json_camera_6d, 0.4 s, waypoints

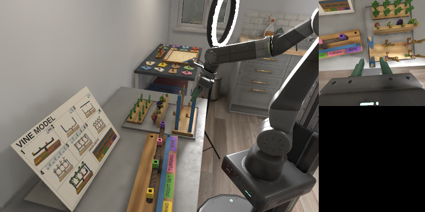R 159 -43 991, -38 76 53, 22 -49 85, 46. Base. Camera 692, 4 -86 -51
{"arm": {"position": [0.159, -0.043, 0.991], "rotation": [-0.901, -0.433, -0.019, 0.216, -0.488, 0.846], "gripper": 0.046}, "base": [0.000, 0.000, 0.000]}

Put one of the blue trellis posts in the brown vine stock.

{"arm": {"position": [0.157, -0.005, 1.014], "rotation": [-0.901, -0.433, -0.020, 0.216, -0.488, 0.845], "gripper": 0.046}, "base": [0.000, 0.000, 0.000]}
